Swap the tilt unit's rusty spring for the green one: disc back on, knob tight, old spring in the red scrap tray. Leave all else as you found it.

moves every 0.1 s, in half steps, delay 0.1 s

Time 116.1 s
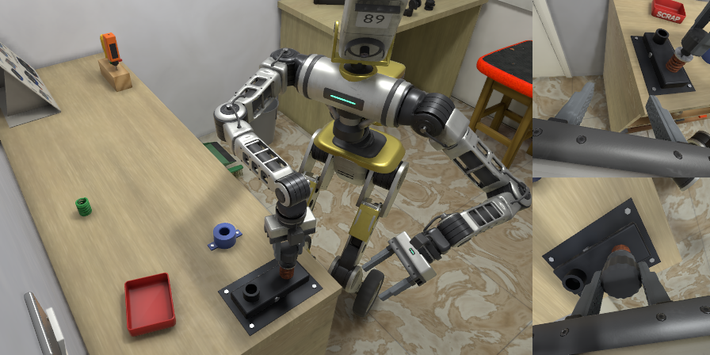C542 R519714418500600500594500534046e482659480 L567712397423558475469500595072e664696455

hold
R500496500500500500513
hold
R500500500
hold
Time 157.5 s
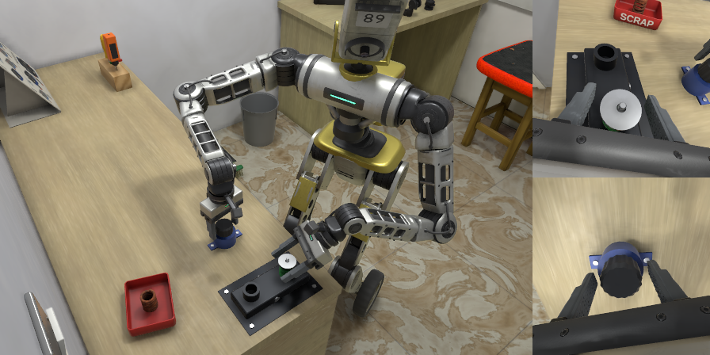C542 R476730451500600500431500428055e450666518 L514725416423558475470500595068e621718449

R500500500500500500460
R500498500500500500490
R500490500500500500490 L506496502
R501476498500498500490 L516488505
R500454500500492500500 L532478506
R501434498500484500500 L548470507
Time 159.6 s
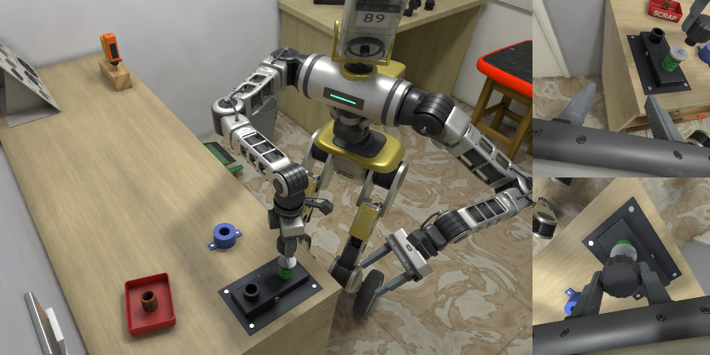C542 R518708419500600500520500402048e482655480 L566712399422558476470500595068e667690454

R501502498
R500500500498500499500
hold
R500498500500500500500
R500498500
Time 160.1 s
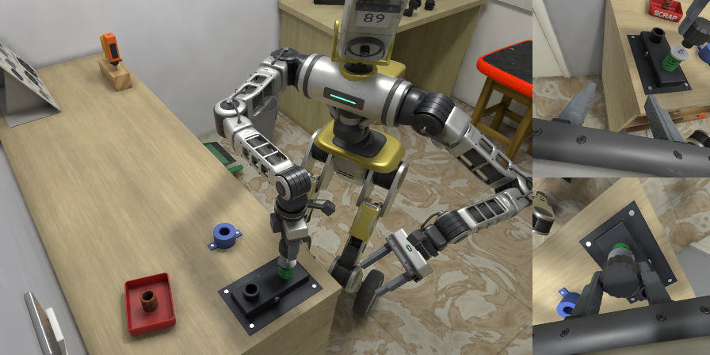C542 R520709418500600500527500404048e482656480 L566712399423558475470500595068e667690454

hold
R499504502
R500510500
R500518500
R500520500
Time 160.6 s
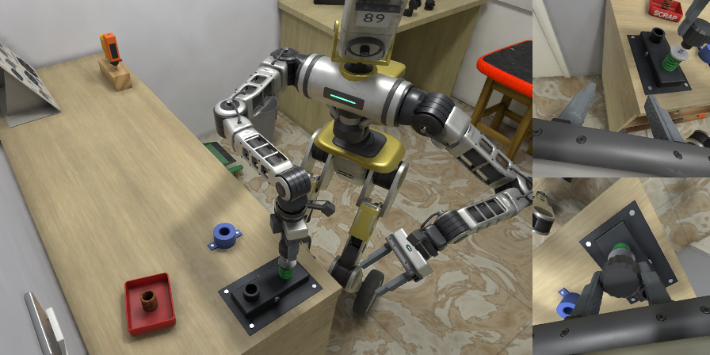C542 R520710418500600500527500404048e482656480 L566712399422558475470500595068e667691454

R500518500
R498512499500508500500
R500506500500546500500
R500502500500588500500
R500502500500606500500
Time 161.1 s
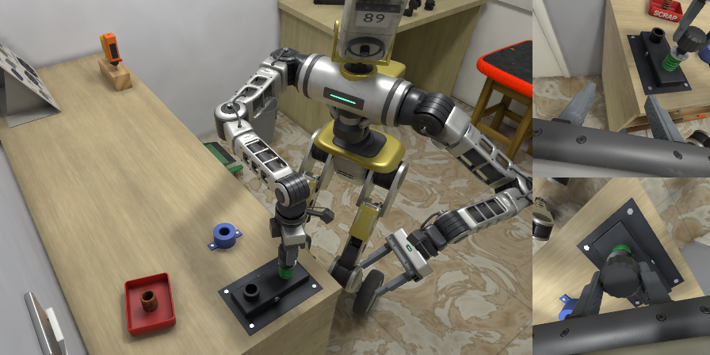C542 R519714418500600500513500401047e482658480 L566712399422558475470500595068e667691454

R502502501500610500500
R502502501500612500500
R500502500500612500500
R500502500500610500500
R500502500502610501500
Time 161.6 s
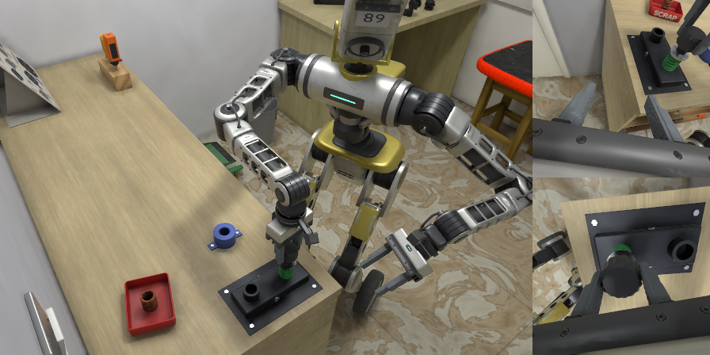C542 R519714418500600500422500438047e482659480 L566712399422558475470500595068e667691454

R500502500502612501500
R500502500503612499500
R500502500503610499500
R500502500503610499500
R500502500501612498500
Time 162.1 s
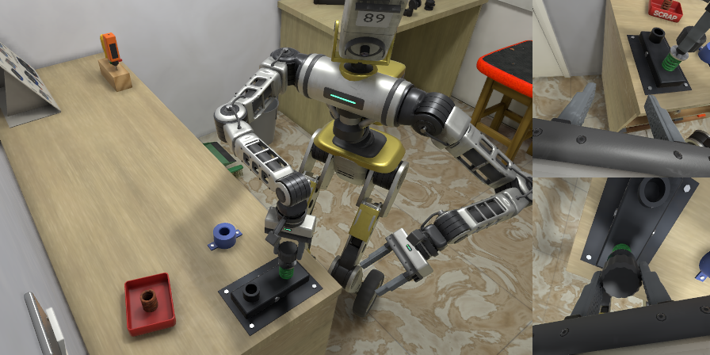C542 R520714418500600500407500536047e482660480 L566712399422558475470500595068e667691454

R500502500501612498500
R500502500501610498500
R500502500501610498500
R500502500501610498500
R500502500501612498500
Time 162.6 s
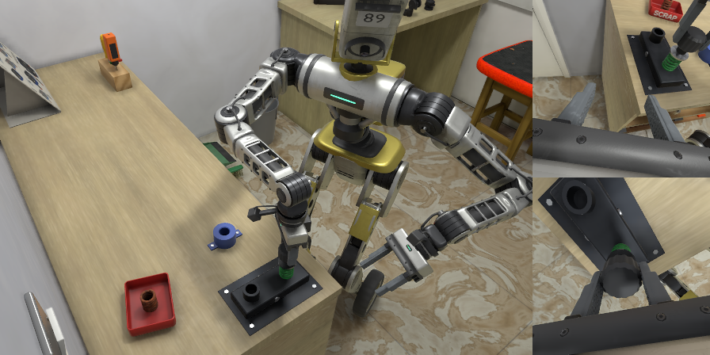C542 R520714418499600500485500599047e483661480 L566712399422558475470500595068e667691454

R500502500501612498500
R500502500501602498500
R500502500501564498500
R500502500501524498500
hold
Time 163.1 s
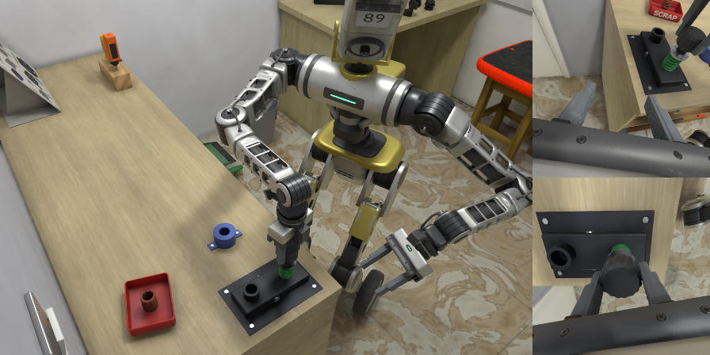C542 R520714417499600500568501573047e483662480 L566712399422558475470500595068e667691454

hold
R500504500501500498512
hold
hold
hold
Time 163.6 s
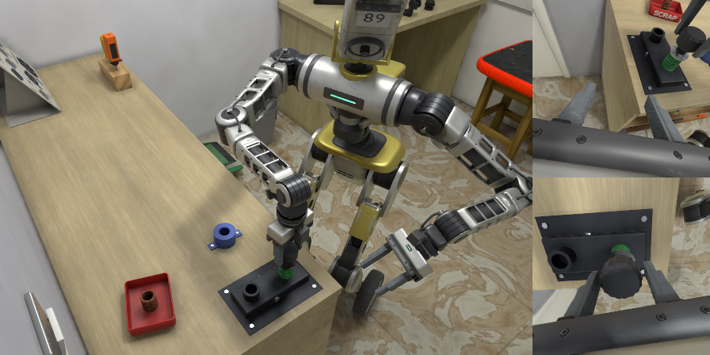C542 R520714418499600500570500572059e483662480 L566712399422558475470500595068e667691454

R500498500498492499500
R500498500500452500500
R500498500500412500500
R502500501500394500500
R500500500498390499500
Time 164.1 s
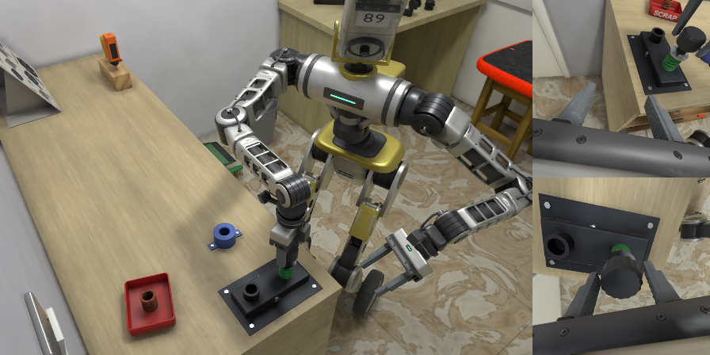C542 R520714417500600500541500591059e483662480 L566712399422558475470500595068e667691454

R500500500498388499500
R500500500500388500500
R500498500500390500500
R500498500500390500500
R500500500500390500500
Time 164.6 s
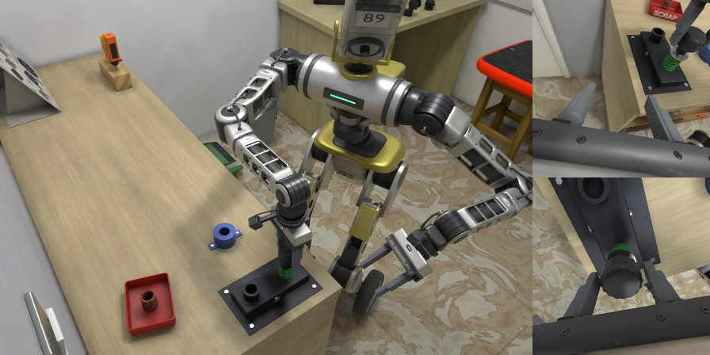C542 R520714418500600500442500581059e483660480 L566712399422558475470500595068e667691454

R500500500500390500500
R500500500498390499500
R500500500498388499500
R500500500500388500500
R500500500500390500500
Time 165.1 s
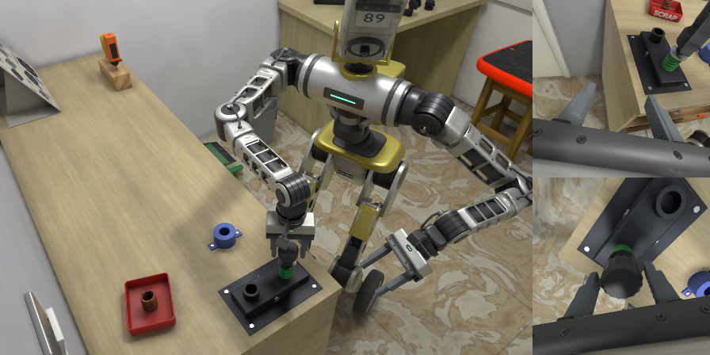C542 R520714418500600500400500491059e483659480 L566712399423558475470500595068e667691454

R500500500500390500500
R500500500500390500500
R500500500500390500500
R500500500498390499500
R500498500499388497500
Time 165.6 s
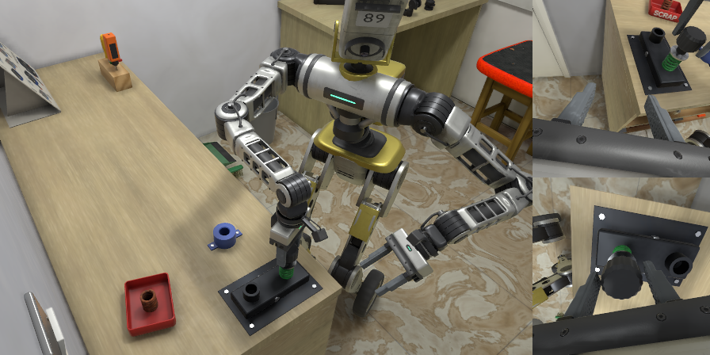C542 R520714418499600500449500414059e483658480 L566712399422558475470500595068e667691454

R500498500500388500500
R500500500500390500500
R500500500500390500500
R500500500500390500500
R500500500500390500500
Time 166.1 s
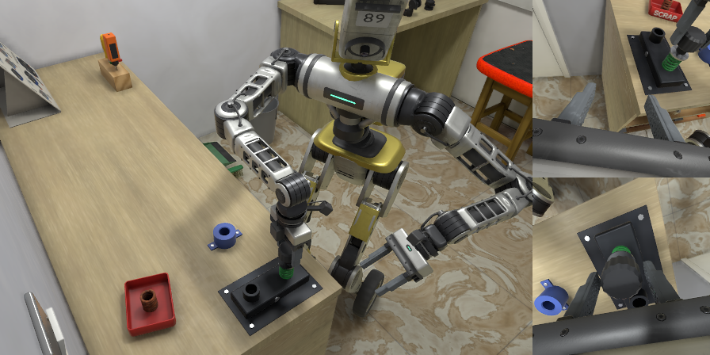C542 R520714418500600500557500418059e483657480 L566712399422558475470500595068e667691454

R500500500500390500500
R500500500500388500500
R500500500500388500500
R500500500498398499500
R500500500500436500500
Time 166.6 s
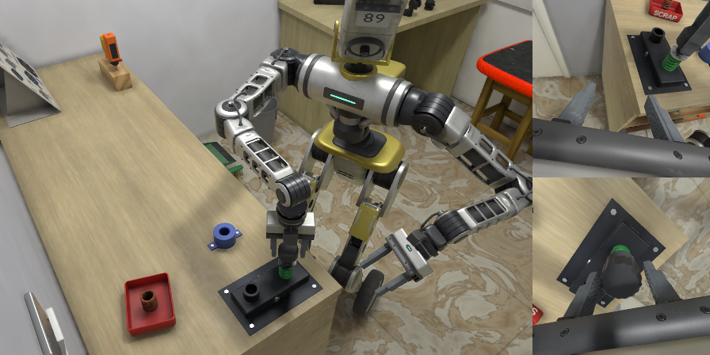C542 R520714418500600500600500509059e483656480 L566712399422558475470500595068e667691454

hold
R500500500500496500500
R500500500500500500460
R500500500500500500460
R500500500500500500460
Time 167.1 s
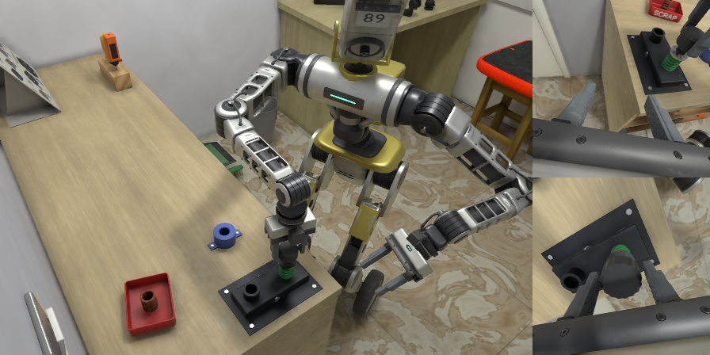C542 R520714418500600500593500537054e483656480 L566712399423558475470500595068e667691454

R500500500500500500490
R500500500500508500490
R500500500500548500490
R500500500500588500500
R500500500500606500500
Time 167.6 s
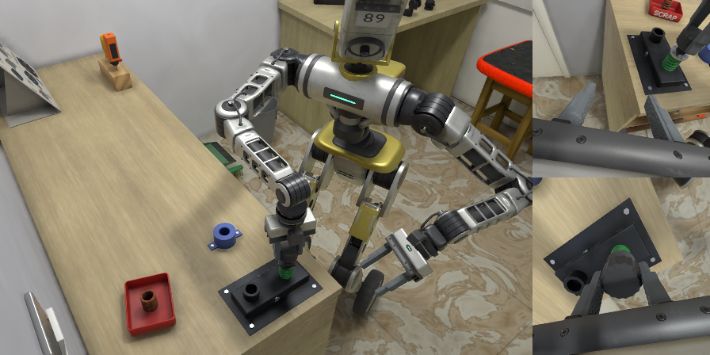C542 R519714418500600500598500522047e483656480 L566712399423558475470500595068e667691454

R500500500500610500500
R500500500500612500500
R500500500500612500500e500510500
R500500500500610500500
R500500500500610500500
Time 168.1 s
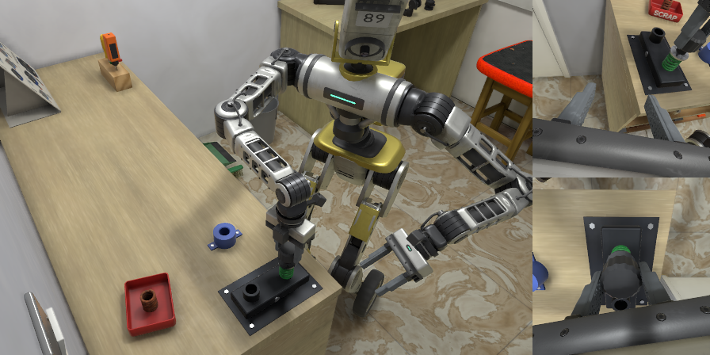C542 R520714418500600500569500428047e482657480 L566712399423558475470500595068e667691454

R500500500500610500500
R500500500500610500500
R500500500500612500500
R500500500502612501500
R500500500503610499500
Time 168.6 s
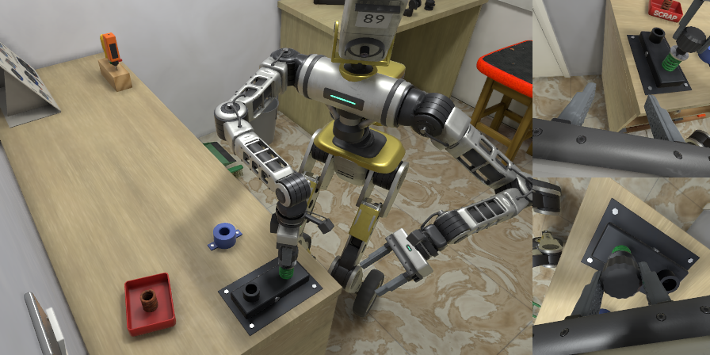C542 R520714418500600500473500404047e482658480 L566712399422558475470500595068e667691454

R500500500501610498500
R500500500501612498500
R500500500503612499500
R500500500501610498500
R500500500501610498500
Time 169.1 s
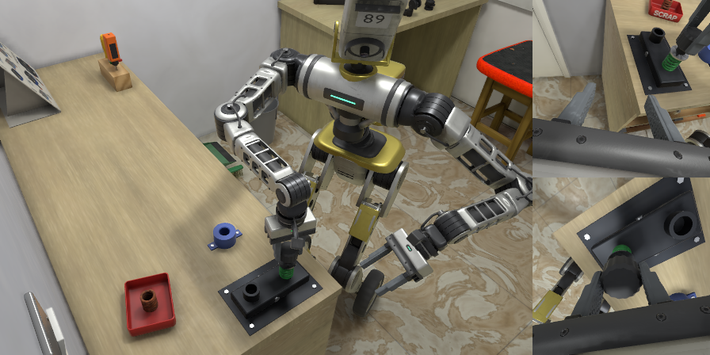C542 R520714418499600500403499476047e483659480 L566712399422558475470500595068e667691454

R500500500501610498500
R500500500501610498500
R502500501501612498500
R502500501501612498500e503514499
R502500501501610498500
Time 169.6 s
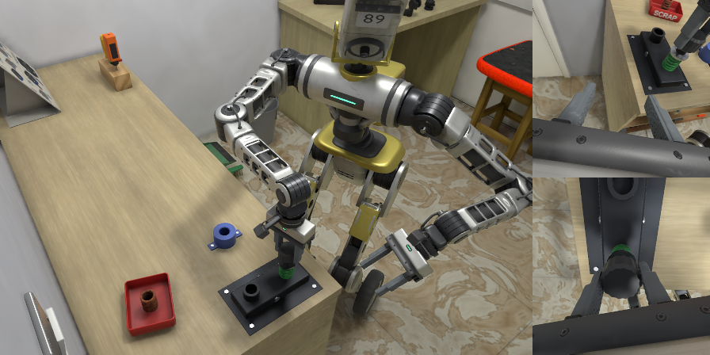C542 R519714418499600500430500571047e483660480 L566712399422558475470500595068e667691454

R500500500501610498500
R500500500501610498500
R500500500501612498500
R500500500500612500500
R500500500500602500500
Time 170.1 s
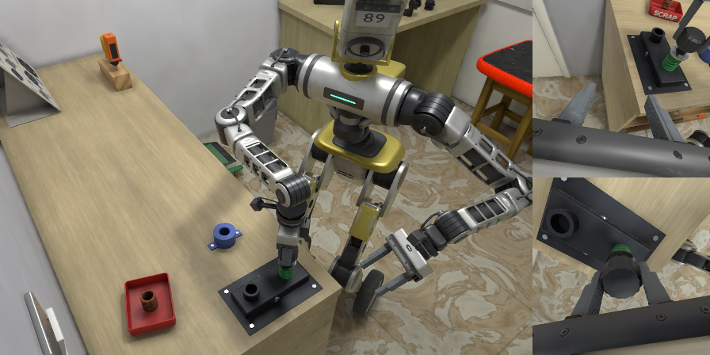C542 R519714418499600500527500596047e483662480 L566712399422558475470500595068e667691454

R500500500500564500500
hold
R500500500500504500500
hold
hold
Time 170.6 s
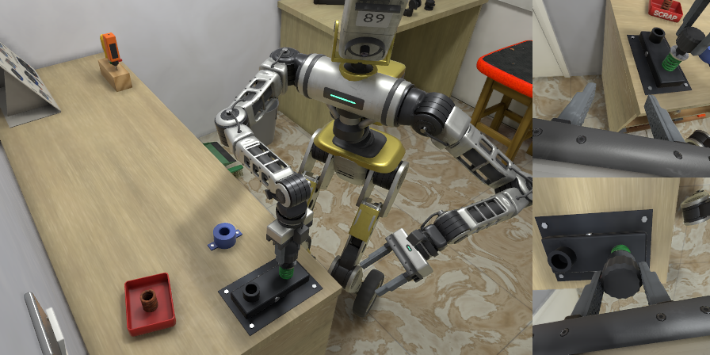C542 R519714418499600500569500572047e483663480 L566712399422558475470500595068e667691454

R500500500500500500513
hold
hold
hold
R500500500500492500500
R500500500500454500500
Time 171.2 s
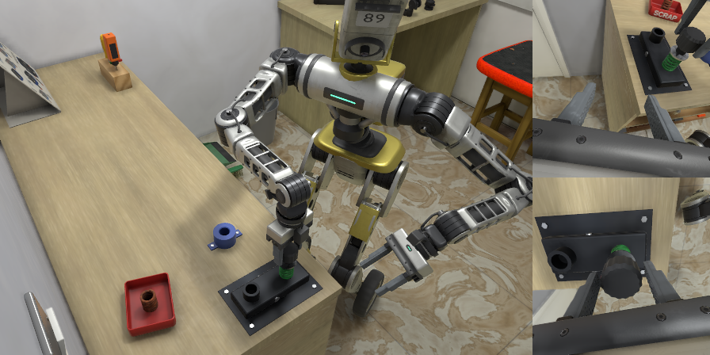C542 R520714418499600500569500572060e483663480 L566712399422558475470500595068e667691454

R500500500500412500500
R500500500500392500500
R500500500501390498500
R500500500501390498500
R500500500498390499500
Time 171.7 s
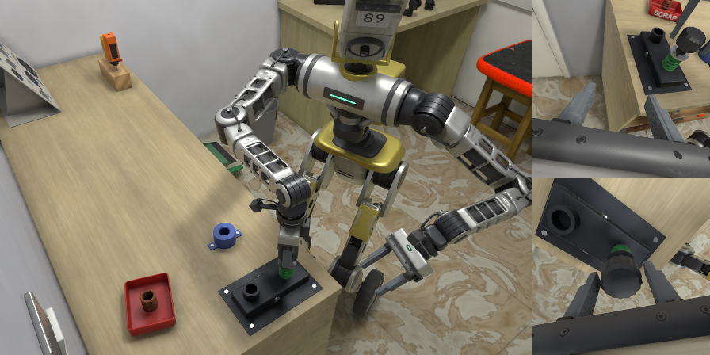C542 R519714418500600500501500600060e483661480 L566712399422558475470500595068e667691454

R500500500498390499500
R500500500500388500500
R500500500500388500500
R500500500498390499500
R500500500498390499500
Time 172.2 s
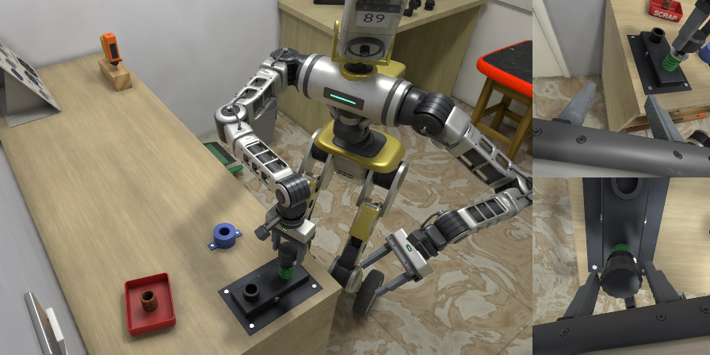C542 R520714418500600500414500551060e483660480 L566712399422558475470500595068e667691454

R500500500500390500500
R500500500500390500500
R500500500500390500500
R500498500500388500500
R500498500498388499500
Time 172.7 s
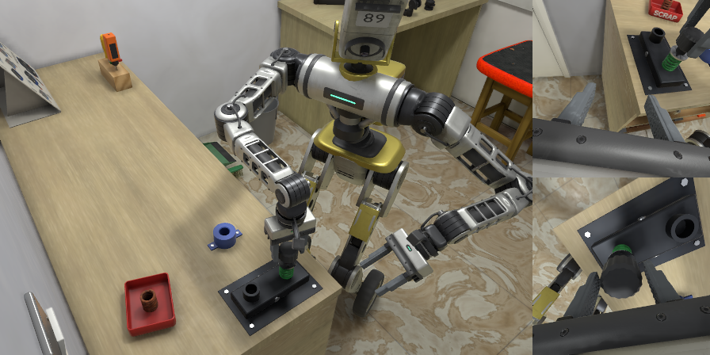C542 R519714418500600500413500451060e483659480 L566712399423558475470500595068e667691454

R500500500498390499500
R500502500500390500500
R500500500500390500500
R500500500500390500500
R500500500500390500500
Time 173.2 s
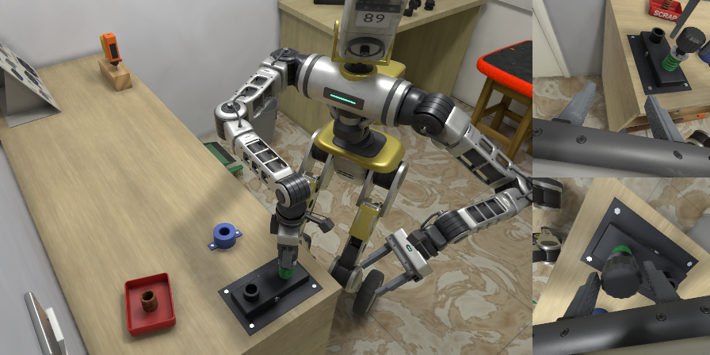C542 R520714418500600500498500400060e482658480 L566712399422558475470500595068e667691454

R501500498500388500500
R500500500500388500500
R500500500500390500500
R500500500500390500500
R500500500500390500500
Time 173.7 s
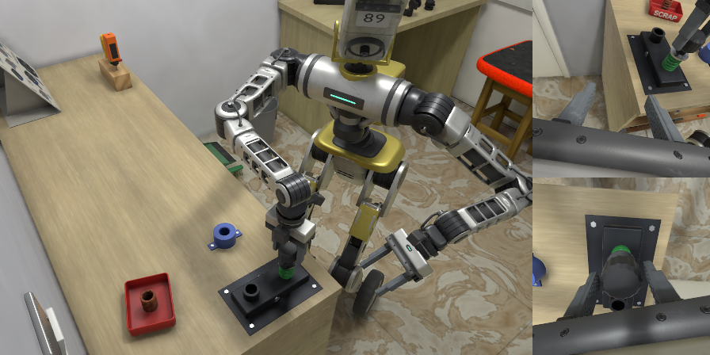C542 R520714418500600500586500448060e483657480 L566712399422558475470500595068e667691454

R500500500500390500500
R500500500500396500500
R500500500500436500500
R500500500500478500500
hold
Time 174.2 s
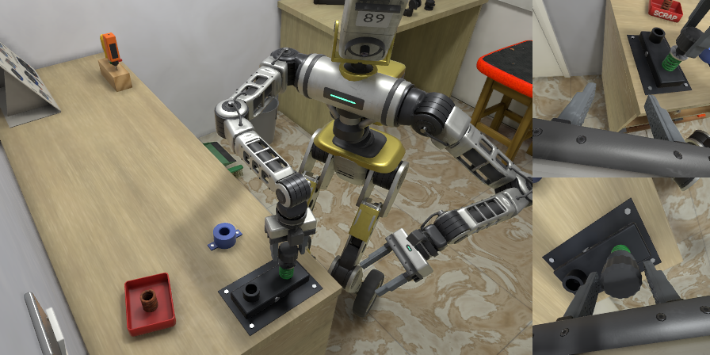C542 R520714418499600500594500535060e483657480 L566712399422558475470500595068e667691454

R500500500500500500460
R500500500500500500460
R500500500501500498460
R500500500500500500490
R500500500500508500490
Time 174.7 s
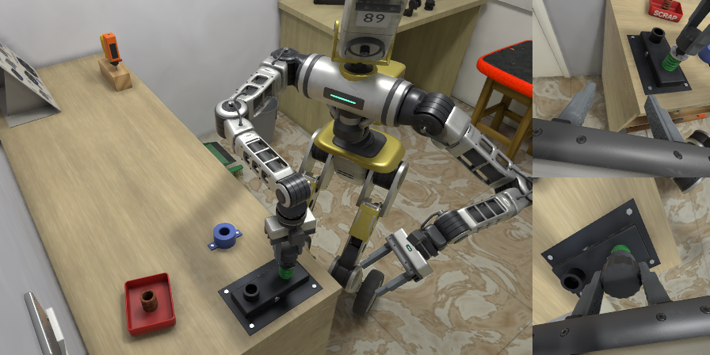C542 R519714418499600500593501537046e483657480 L566712399422558475470500595068e667691454

R500500500501546498490
R500500500500588500500
R500500500500608500500
R500500500500610500500
R500500500500610500500
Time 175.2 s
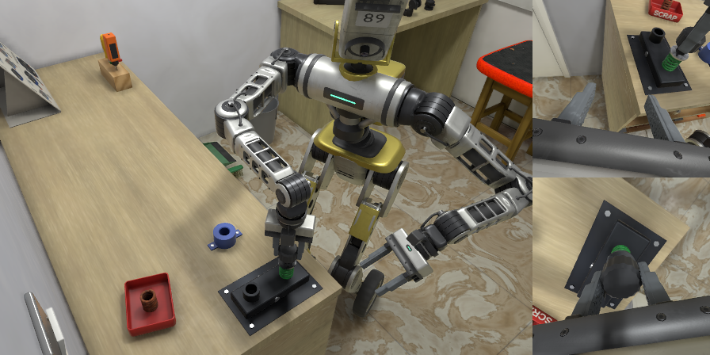C542 R519714418500600500596500472046e483657480 L566712399422558475470500595068e667691454

R500500500500610500500
R500500500500612500500
R500500500500612500500e499510502
R500500500500610500500
R500500500500610500500
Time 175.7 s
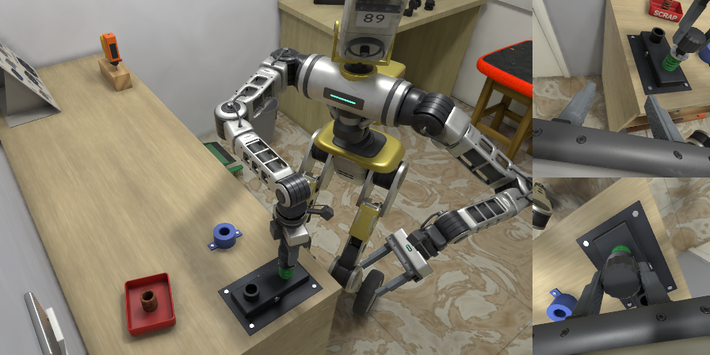C542 R519714418500600500524500403046e483658480 L566712399423558475470500595068e667691454

R500500500500610500500
R500500500500612500500
R500500500500612500500
R500500500500610500500
R500500500500610500500
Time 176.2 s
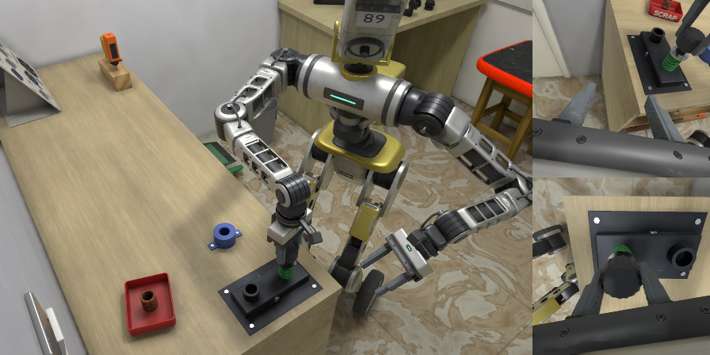C542 R520714418500600500428500430046e482659480 L566712399422558475470500595068e667691454

R500500500501610498500
R500500500501610498500
R500500500501612498500
R500500500501612498500
R500500500501610498500
